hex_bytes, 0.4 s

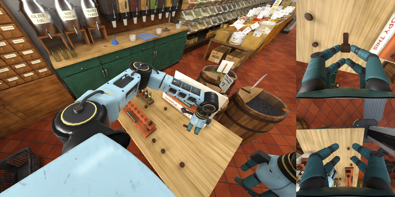R 297 391 37, 0 100 0, -78 0 -63, 30, tips 19 -23 131, 19 23 131, -19 23 131, -19 -23 131. L 248 543 281, 1 100 0, 53 -1 85, 16, tips 19 16 131, 19 -17 131, -19 -6 127, -19 6 127. Base. Head 50 47. Camera 703, 0 73 68, 100 0 0

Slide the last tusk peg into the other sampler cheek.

7FC801800800800800BC3800800800800800800800800800800800800C0B5DF8AA81B80F9A8FC680080D80D8008008008007F4805800800800800800800800800
